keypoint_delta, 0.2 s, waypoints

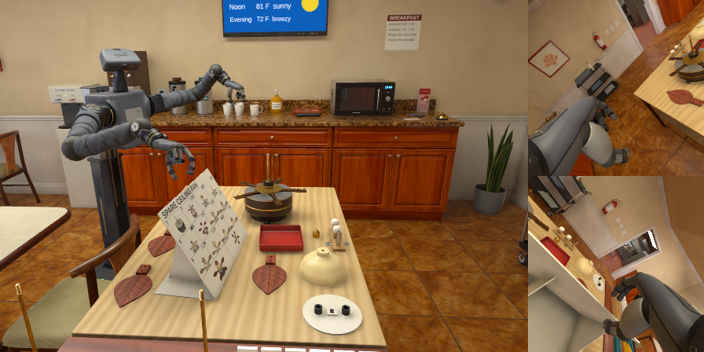R -276 375 1154, 25 86 -45, 92 -36 -18, 42, tips 15 18 124, 24 75 125, 6 75 125, -10 40 66, -21 39 60. L -144 260 2041, 16 98 -6, -92 18 35, 37, tips 15 -11 124, 15 -82 125, 7 -43 74, -10 -40 66, -22 -39 60. Base. Camera 1437, 0 32 95, 100 1 0

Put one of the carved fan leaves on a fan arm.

R518502476506495491498497494t500501501i500500500m501500500r500500500l500500500 L500500500496501502504499499t500500500i500500500m500500500r500500500l500500500 B500500500
